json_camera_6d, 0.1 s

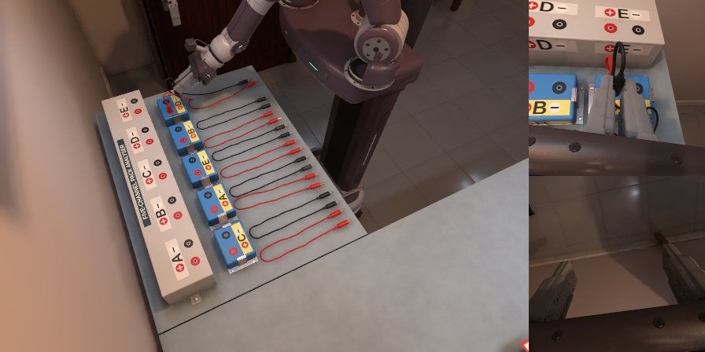R -336 -589 1265, 0 54 84, 44 76 -49, 94. L -257 -271 1050, -79 51 35, -28 -80 53, 11. Base. Camera 870, 0 -54 -84
{"right": {"position": [-0.336, -0.589, 1.265], "rotation": [0.900, -0.364, 0.238, 0.435, 0.756, -0.489], "gripper": 0.094}, "left": {"position": [-0.257, -0.271, 1.050], "rotation": [-0.551, -0.313, -0.774, -0.283, -0.802, 0.526], "gripper": 0.011}, "base": [0.000, 0.000, 0.000]}

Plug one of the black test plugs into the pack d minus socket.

{"right": {"position": [-0.336, -0.589, 1.265], "rotation": [0.900, -0.363, 0.239, 0.435, 0.757, -0.488], "gripper": 0.094}, "left": {"position": [-0.257, -0.262, 1.064], "rotation": [-0.538, -0.279, -0.795, -0.353, -0.782, 0.514], "gripper": 0.000}, "base": [0.000, 0.000, 0.000]}
